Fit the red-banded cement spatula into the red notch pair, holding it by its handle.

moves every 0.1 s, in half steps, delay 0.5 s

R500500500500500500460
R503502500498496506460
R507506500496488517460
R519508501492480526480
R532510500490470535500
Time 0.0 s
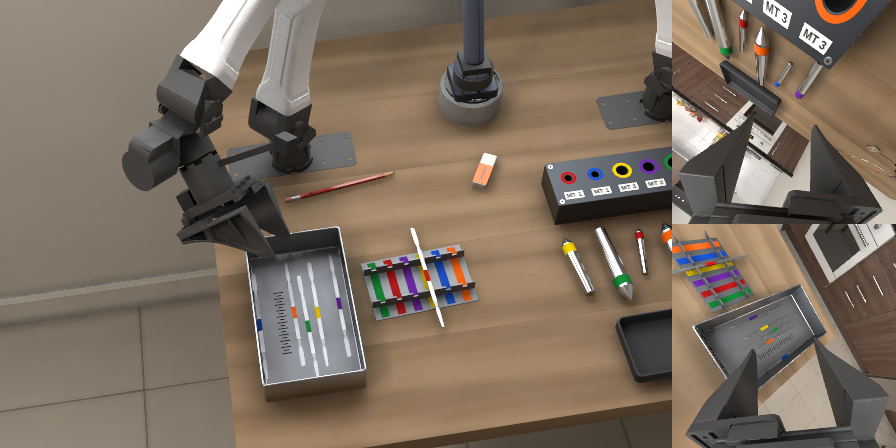C554 R477809465544571445475451417074 L643812493484572432587543524075

R542508500488464538500
R547510499487462540500
R549508500487460540500
R547508499486462541500
R546510498486462541500
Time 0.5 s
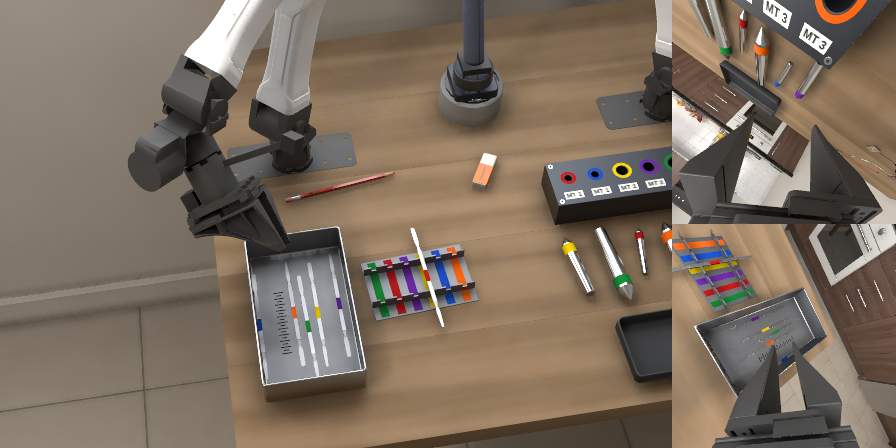C554 R481810466543573447485447416022 L643812493484572432587543524075

R544512497488462541500
R541512494488462541500
R539510493487460542500
R539512493486460541500
R539512493486460541500
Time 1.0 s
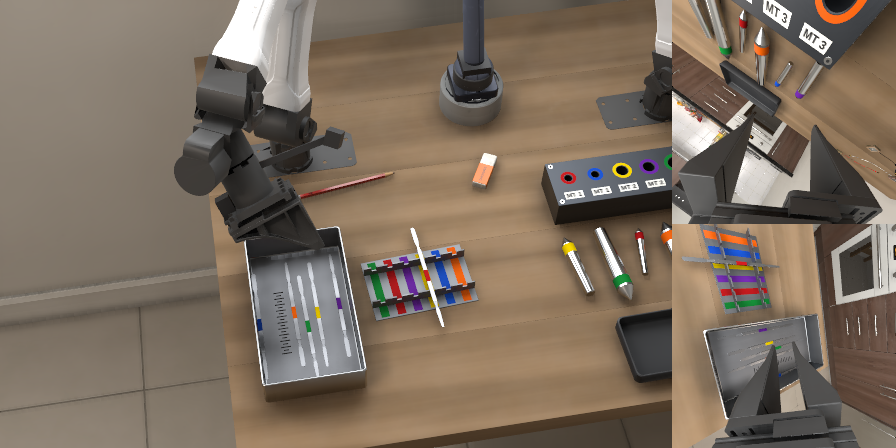C554 R494811467541579454522442421022 L643812493484572432587543524075

R538512495486460541500
R536512498487460540500
R534512500487460540500
R534512500487458540500
R534514500487458540500
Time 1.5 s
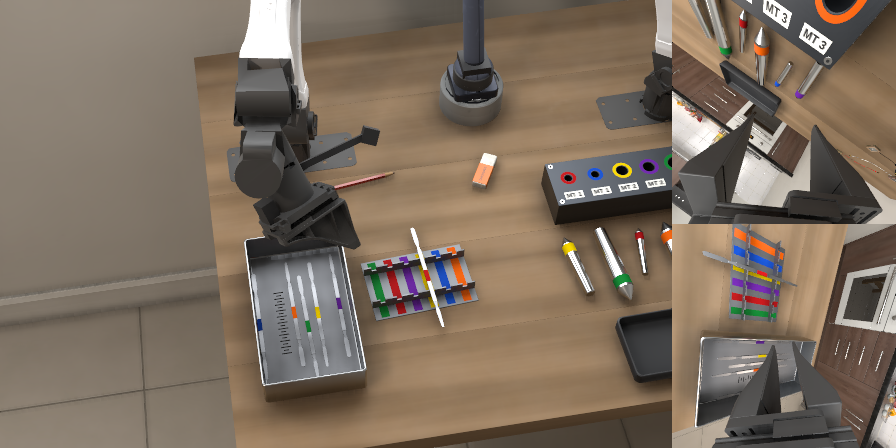C554 R503812467536584459551445434022 L643812493484572432587543524075

R534514497486458541500
R531514497486458541500
R529514496486458541500
R527514497487458540500
R527516497487456540500
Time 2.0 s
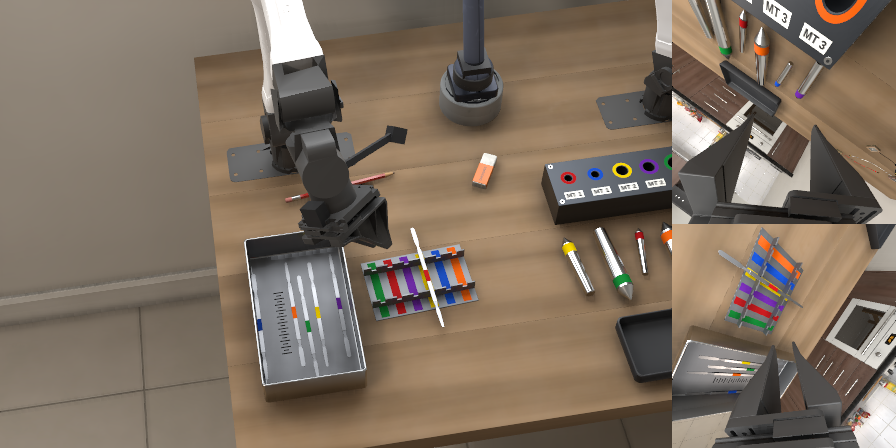C554 R513813468530588462577454455022 L643812493484572432587543524075

R526516498487456540500
R526516498487456540500
R524516497487456540500
R524516497487456540500
R528516495486460534500
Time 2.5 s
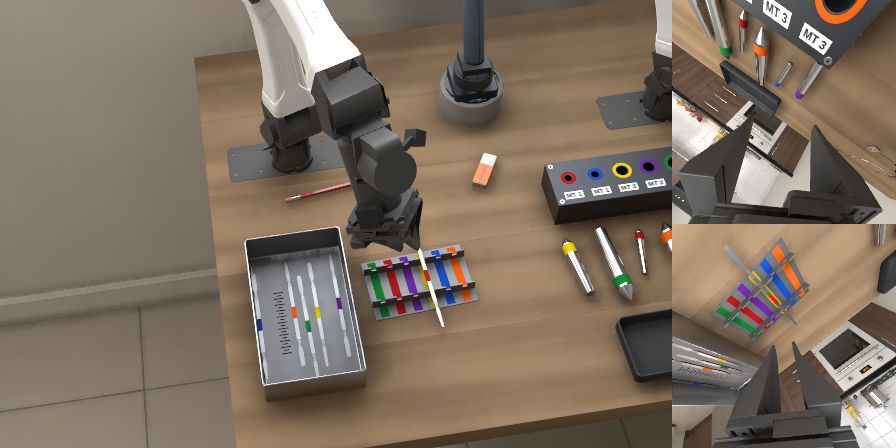C554 R522815468521590462593470481022 L643812493484572432587543524075

R534516490483464527500
R531526490486474520500
R526540494491484513500
R515546496496492509500
R506544499497496508500
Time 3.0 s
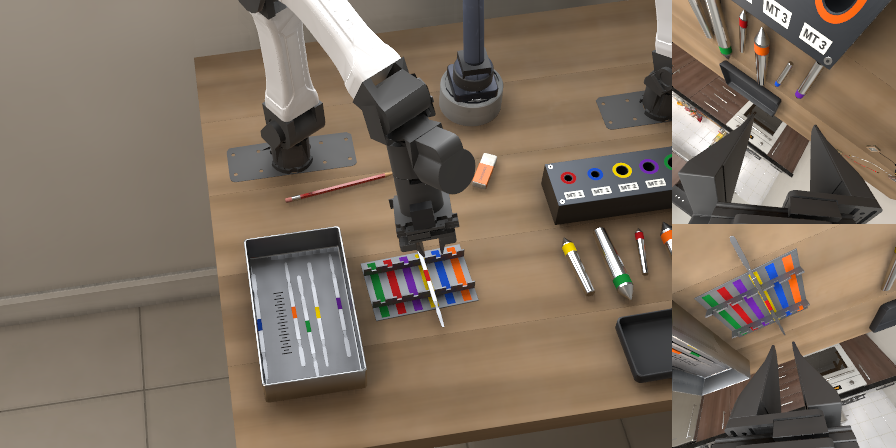C554 R529818468514591460599489509022 L643812493484572432587543524075

R501532498
hold
hold
hold
R503500492497500500500
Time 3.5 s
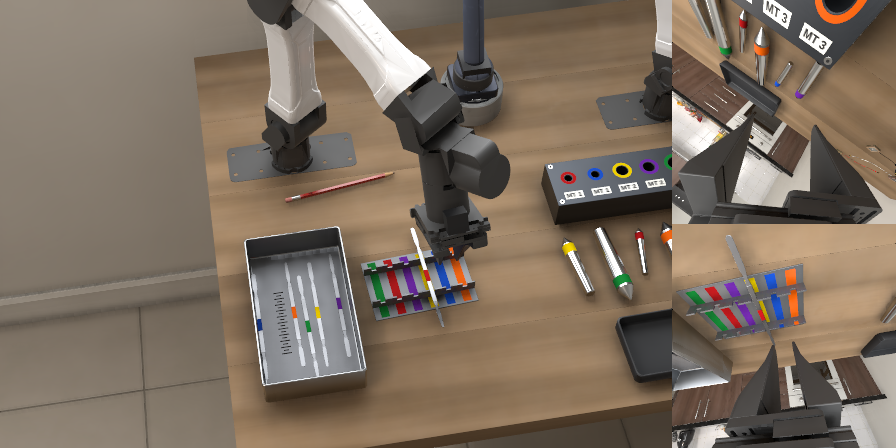C554 R533826470509591460598499520022 L643812493484572432587543524075

hold
hold
hold
hold
hold
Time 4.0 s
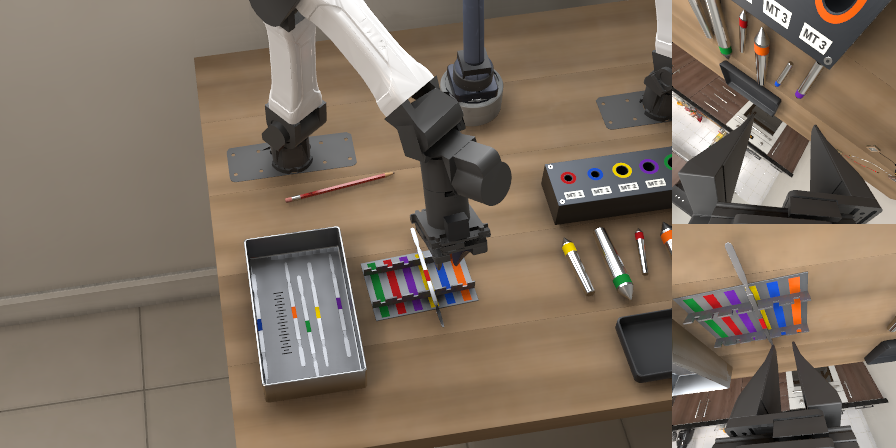C554 R533828470509591459598500521022 L643812493484572432587543524075

R497502493496502499500
R494504488494502498500
R485508487
R479510485493502500500
R477512484
R477516484493502500500
R482524487494502501500
R488530489496500502500
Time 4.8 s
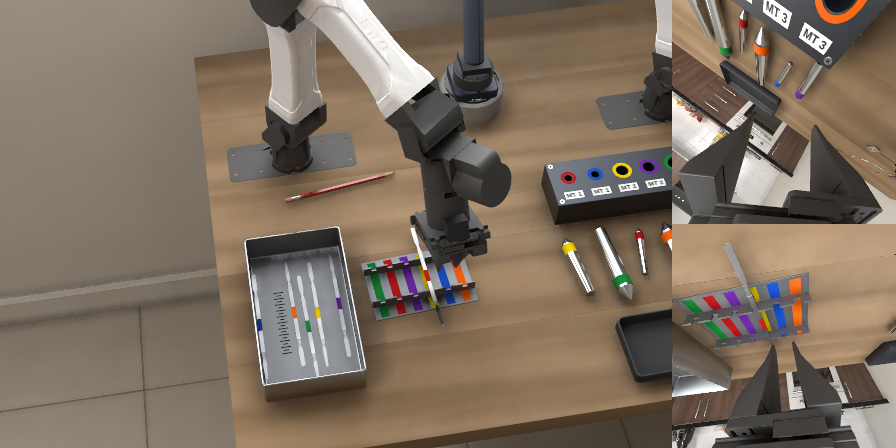C554 R532829469508591459598500519022 L643812493484572432587543524075

R493530493
R497528493
R497520493497498500500
R500514493
R500508493497500500500
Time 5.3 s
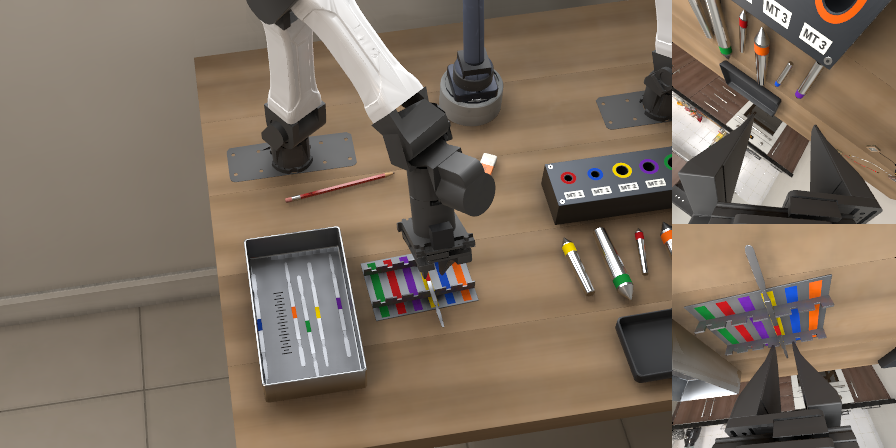C554 R528833469506591458598501517022 L643812493484572432587543524075

hold
hold
hold
hold
hold
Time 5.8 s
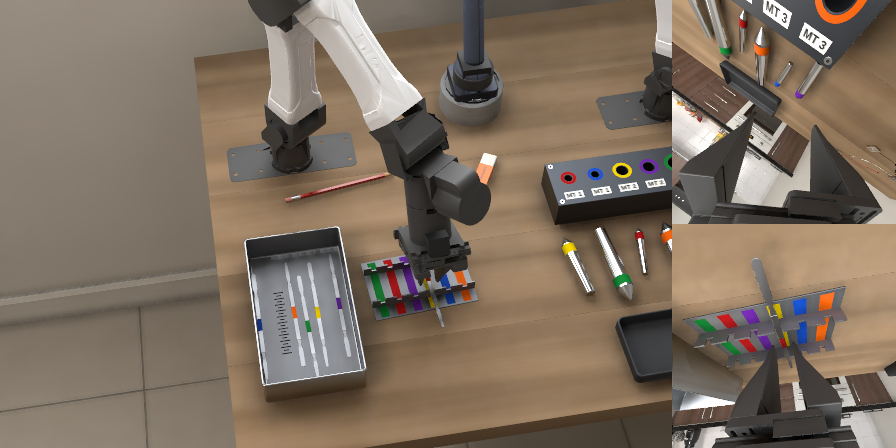C554 R527837469506591459598501517022 L643812493484572432587543524075

hold
hold
hold
R499502494499500502478
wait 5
R498490503500498503500
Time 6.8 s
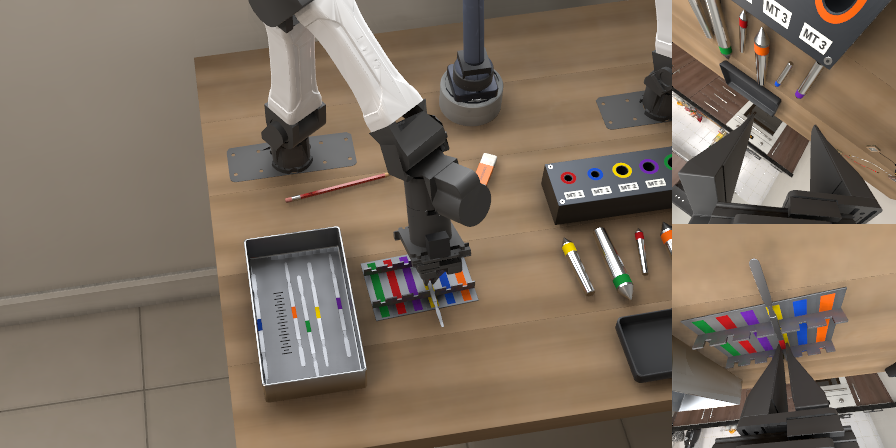C554 R527837468506591459598501517005 L643812493484572432587543524075

R495478507
R493464503502496501500
R487456498500494500500
R475464494500494500500
R461478492500494500500
R451490493500496500500
R447500492
R456508493500498500500
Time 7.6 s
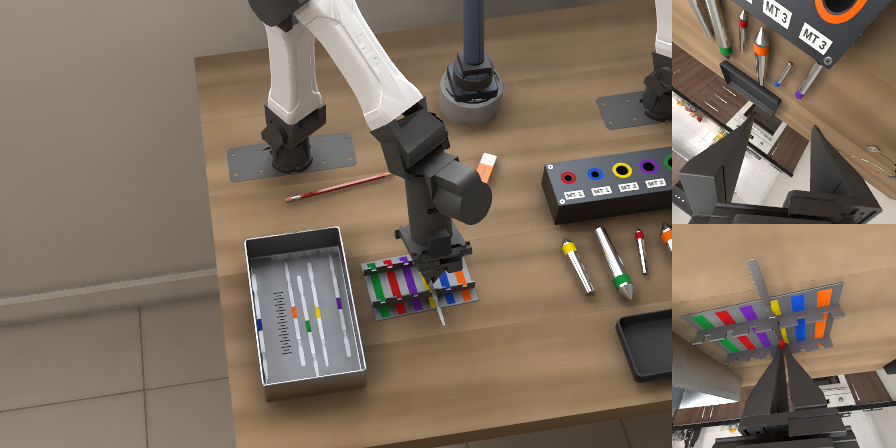C554 R527834468507590458598501518005 L643812493484572432587543524075

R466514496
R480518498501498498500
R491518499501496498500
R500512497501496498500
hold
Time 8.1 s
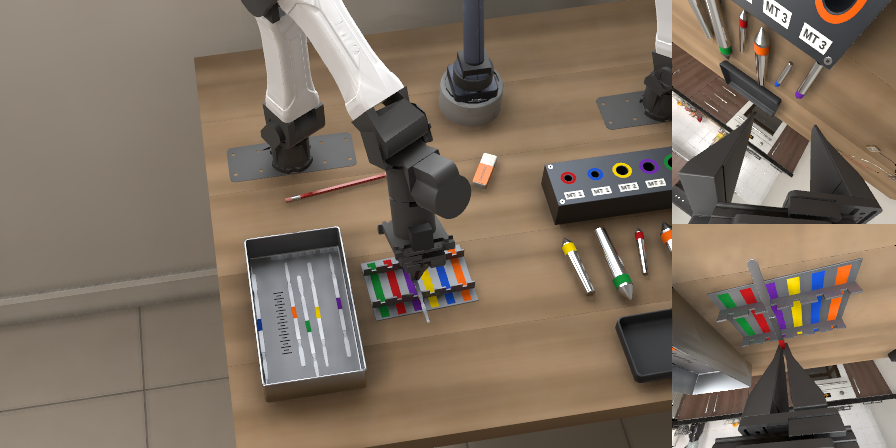C554 R520830466507590457599501517005 L643812493484572432587543524075

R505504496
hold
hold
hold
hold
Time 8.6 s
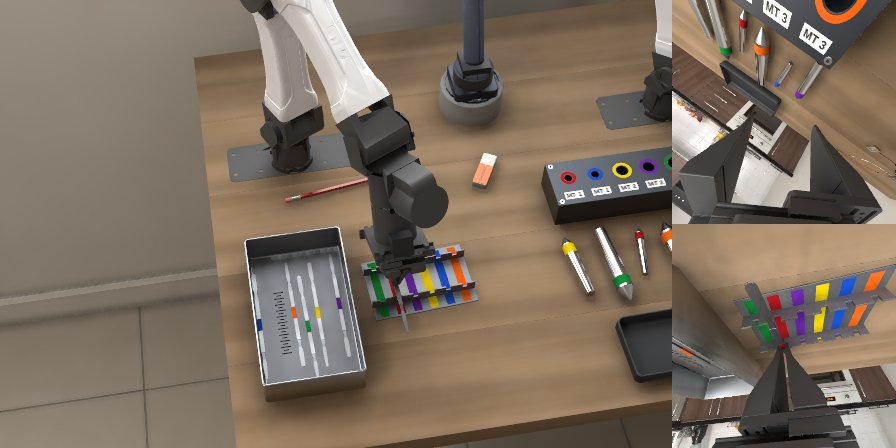C554 R515833466506591459599501517005 L643812493484572432587543524075

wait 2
R508494489488500496500
R511488481476504493500
R508488481471504492500
R505490486470504491500
R502492490476504493500
R503494492482504495500
R504494491
hold
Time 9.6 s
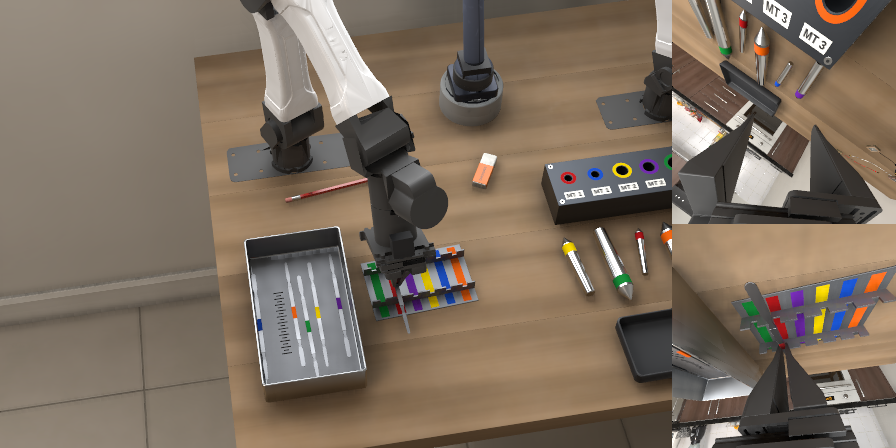C554 R516833466508588454598501517005 L643812493484572432587543524075

hold
R503496492494502498500
R502496494
hold
hold
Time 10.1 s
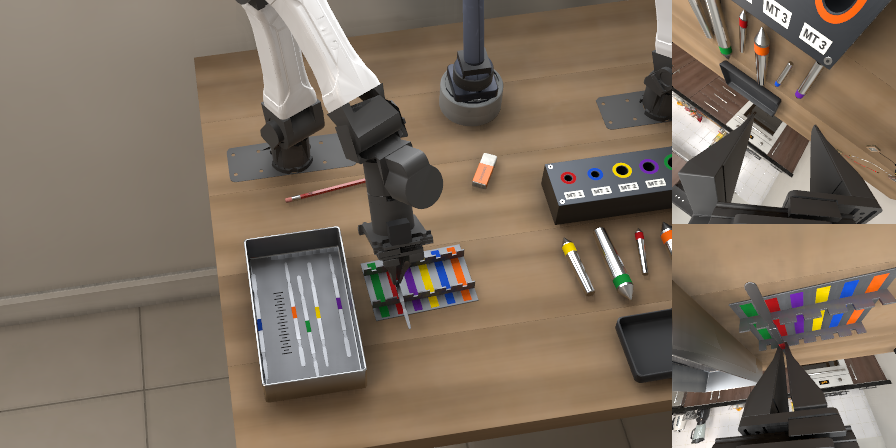C554 R516833466509584446599500517005 L643812493484572432587543524075

hold
hold
hold
hold
R502502494
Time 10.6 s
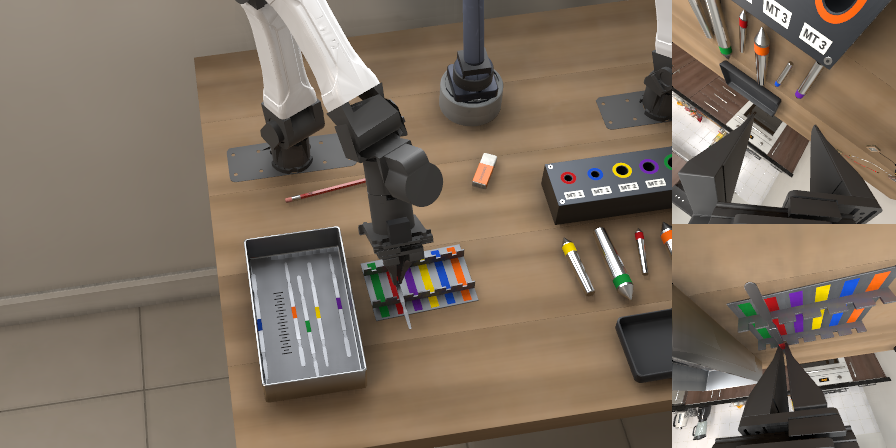C554 R516833466510583445599500517005 L643812493484572432587543524075

R502504494497502500500
R502506494
R500506493
R499506494
R499506494
R502506494
R502506494
R503508492
R503508492
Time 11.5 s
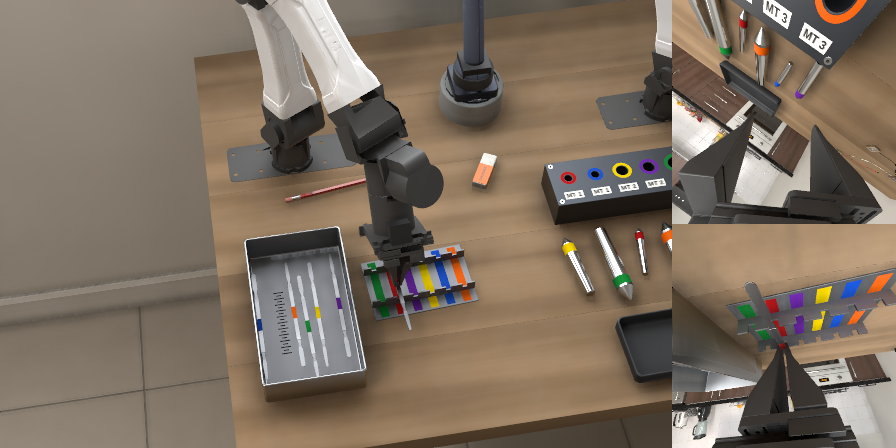C554 R516834466509583445599500517005 L643812493484572432587543524075

R503510492
R502510494
R501510496498502499500
R501510496
R501508496
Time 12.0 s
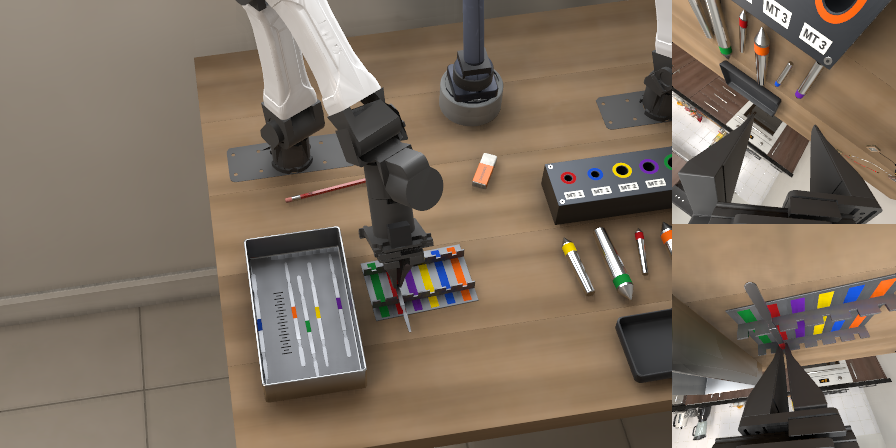C554 R516836466509583446599500517005 L643812493484572432587543524075

hold
R499506502500502500500
hold
hold
hold
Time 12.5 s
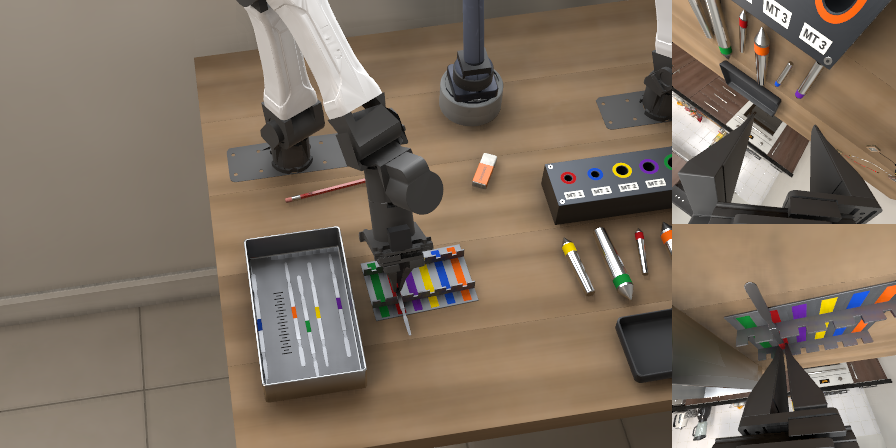C554 R516837466509583445599500516005 L643812493484572432587543524075

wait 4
R499504504504500501500
R499504504506498502500
R499506504506496502500
R499510504
hold
hold
R499510509
hold
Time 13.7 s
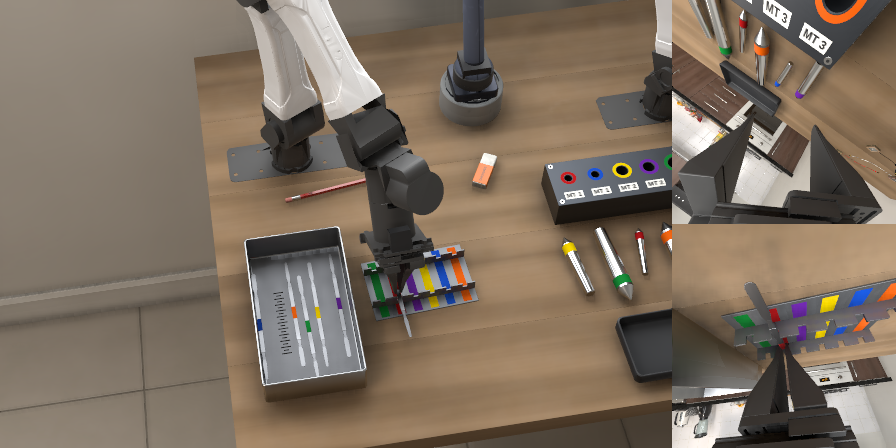C554 R516837465509583445599501516005 L643812493484572432587543524075

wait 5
R498506506
R500502503
R500506503
R498508506
hold
hold
hold
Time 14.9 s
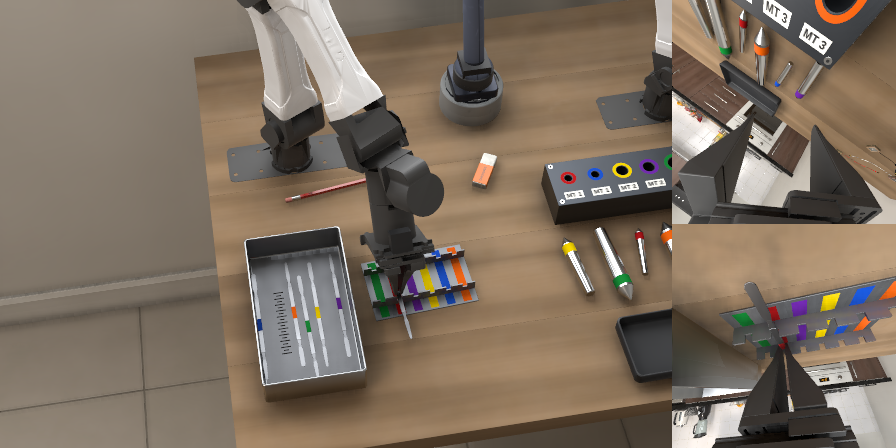C554 R516837465509583445599500517005 L643812493484572432587543524075

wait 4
R499508509504498501517
hold
hold
R499506504
hold
hold
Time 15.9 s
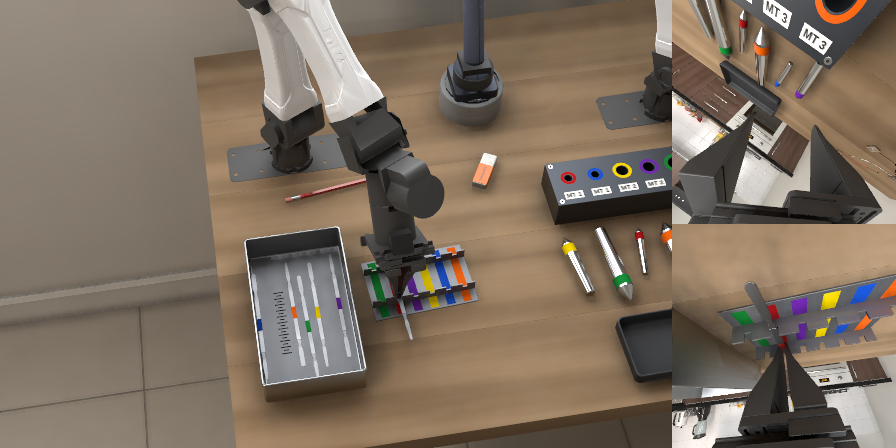C554 R516837464509583445599500517018 L643812493484572432587543524075

R496498509503500502500
R488484521505502506500
R480464535509504509500
R477444543
R477432550507506507500
R478426553504504505500
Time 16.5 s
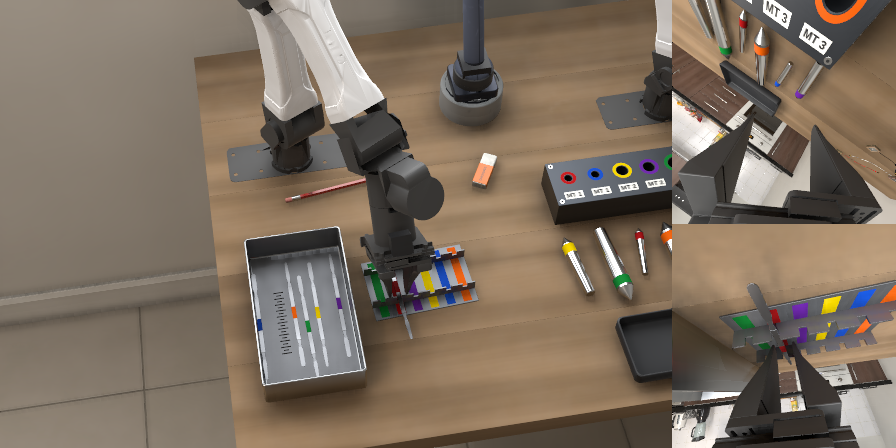C554 R516838465509584446599500517022 L643812493484572432587543524075

R481428548502504504500
R485438538500504503500
R488454528502504501500
R488474521
hold
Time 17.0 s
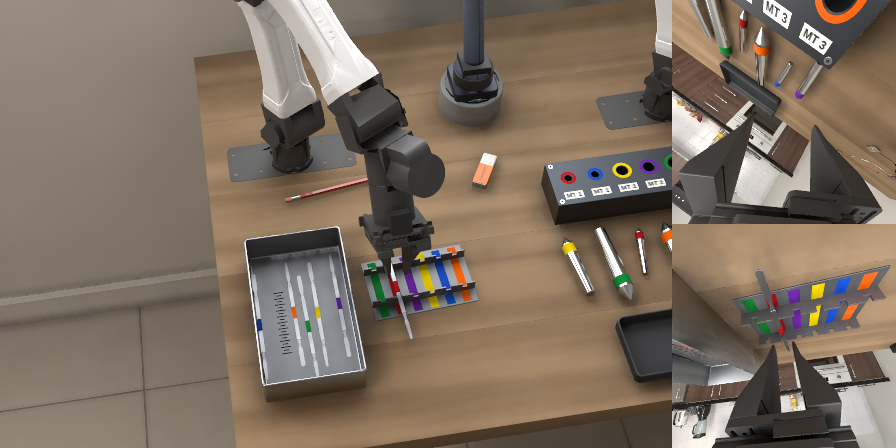C554 R516827469509583445598500517022 L643812493484572432587543524075

hold
R494500505502502504500
hold
hold
hold
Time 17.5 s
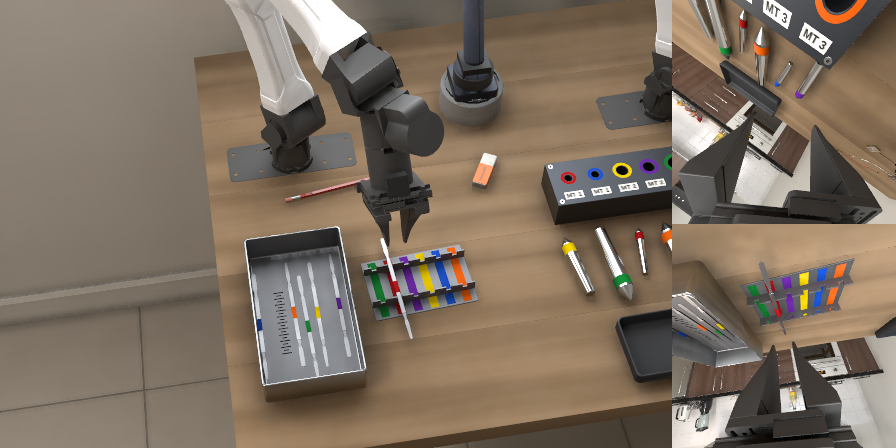C554 R515818473510583445599500517022 L643812493484572432587543524075

hold
hold
hold
hold
hold
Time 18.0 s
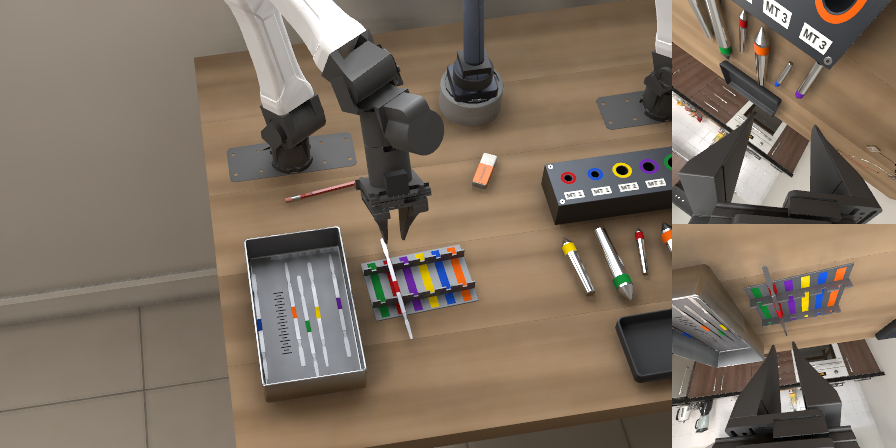C554 R515818474509583445599500517022 L643812493484572432587543524075

hold
hold
hold
hold
hold
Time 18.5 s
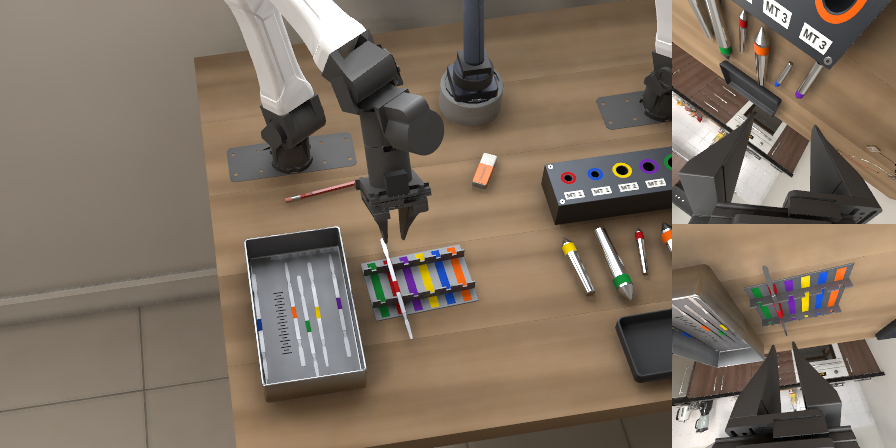C554 R515818474509583445599500517022 L643812493484572432587543524075

done
